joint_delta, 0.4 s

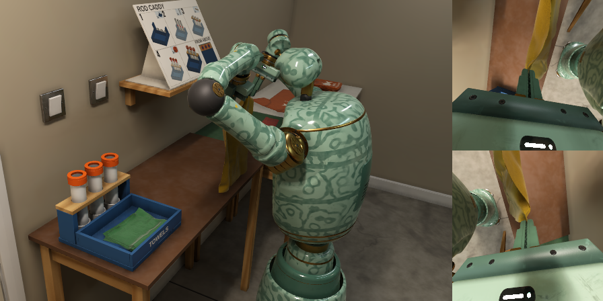R joints 119 38 -49 130 -115 133 138, 341 -119 350, 31 26 -91, 95 0 32, 2. L joints 151 43 -85 128 151 -96 26, 344 94 354, 33 -27 -90, -94 0 -34, 2. Torso joints 244. Base. Camera -193 1317 805, 36 -83 -42, -90 -43 7

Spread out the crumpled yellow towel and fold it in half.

R435535433537391419481498 L417500465537303548494499
